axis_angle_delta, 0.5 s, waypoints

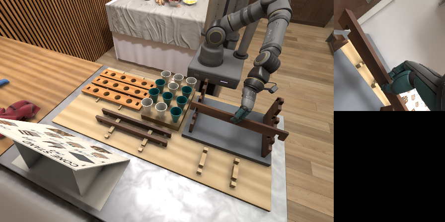R 518 186 155, 25 -26 -93, 97 0 26, 7, tips 12 30 105, 18 49 106, 3 49 106. Base. Camera 955 96 636, -59 -24 -77, -39 92 1

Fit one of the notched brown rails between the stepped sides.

position: 0.0 0.0 -0.6; rotation: 0.40 -0.91 0.07 0.1; gripper: 0.0; thumb: 0.1 1.8 -0.7; index: -0.1 -0.8 -0.3; middle: 0.1 -0.7 -0.3
base: 0.0 0.0 0.0
